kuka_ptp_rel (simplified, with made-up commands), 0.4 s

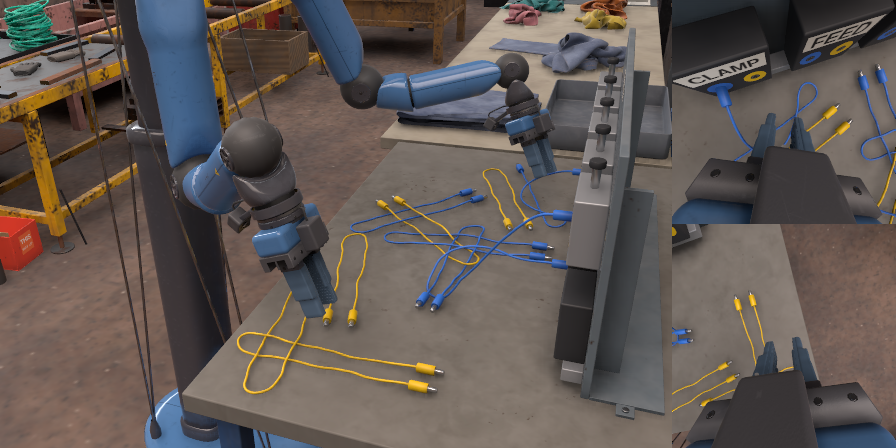R joints 42 2 123 14 -107 -31, 409 -441 172, 37 -3 -93, -8 -100 0, 24. L joints 16 18 85 20 -81 -45, 619 296 90, 42 -22 -88, -48 -88 -1, 24. Torso joints 775. Base. Camera 732 -1136 681, -35 82 -46, 93 37 -4

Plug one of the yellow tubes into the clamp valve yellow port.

R: PTP_REL {A1 -0.01, A2 0.02, A3 -0.05, A4 -0.01, A5 0.02, A6 0.01}
L: PTP_REL {A1 -1.97, A2 1.36, A3 -5.50, A4 6.88, A5 -4.19, A6 -21.03}
